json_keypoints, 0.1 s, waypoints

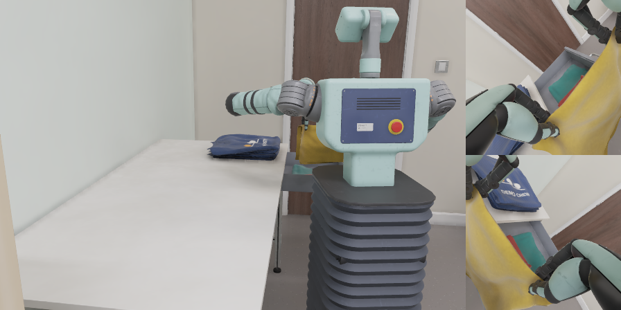R 468 -39 1003, 0 0 -100, 98 18 0, 0, tips 12 30 105, 18 41 105, 3 43 105. L 466 112 1005, 0 0 -100, -99 17 0, 0, tips 15 -31 105, 18 -43 106, 4 -41 105. Base. Camera -1356 494 1359, 97 -4 -25, -4 -100 0
{"right": {"points": [467.9, -39.6, 1123.1, 457.7, -41.1, 1003.1, 477.4, -37.5, 1003.1], "thumb": [12.1, 29.6, 104.7], "index": [18.0, 40.8, 105.1], "middle": [3.2, 42.6, 105.4]}, "left": {"points": [465.7, 111.9, 1124.6, 455.7, 113.9, 1004.6, 475.5, 110.5, 1004.6], "thumb": [15.3, -31.3, 105.4], "index": [18.1, -43.3, 105.9], "middle": [3.6, -40.6, 104.7]}, "base": [0.0, 0.0, 0.000]}

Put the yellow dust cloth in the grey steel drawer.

{"right": {"points": [467.9, -39.4, 1123.1, 457.7, -41.1, 1003.1, 477.4, -37.5, 1003.1], "thumb": [19.0, 71.0, 78.9], "index": [14.4, 13.1, 87.8], "middle": [4.3, 28.3, 97.2]}, "left": {"points": [466.0, 112.5, 1123.9, 456.2, 114.6, 1003.9, 476.0, 111.2, 1003.9], "thumb": [19.0, -74.4, 76.8], "index": [14.0, -12.8, 86.7], "middle": [4.6, -27.4, 96.0]}, "base": [3.4, -19.6, -0.191]}
